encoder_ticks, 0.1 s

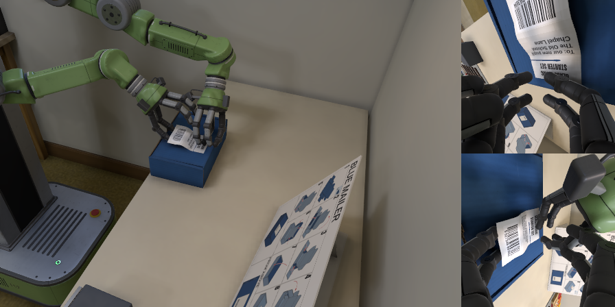R joints -42 -9 45 61 -19 -68 68, 582 84 131, 80 3 -60, 60 2 80, 90, tips 19 -59 145, 18 47 147, -18 41 147, -18 -59 146. L joints 4 35 28 18 70 -95 -85, 662 72 102, 10 -64 -76, 25 76 -61, 15, tips 19 15 146, 18 -16 146, -18 -16 147, -18 16 147. Torso joints 735. Base. Camera 931 -711 802, -18 72 -67, 95 30 6
1565,1942,2561,2744,1828,1275,2826,90,19,-59,145,18,47,147,-18,41,147,-18,-59,146,2091,2445,2362,2256,2844,963,1084,15,19,15,146,18,-16,146,-18,-16,147,-18,16,147,735,0,0,2048

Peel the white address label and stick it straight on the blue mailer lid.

1565,1942,2561,2743,1828,1275,2825,97,19,-61,145,18,51,147,-18,56,146,-18,-61,145,2091,2441,2356,2260,2840,972,1071,32,18,32,150,18,-16,146,-18,-16,147,-18,15,147,735,0,0,2048
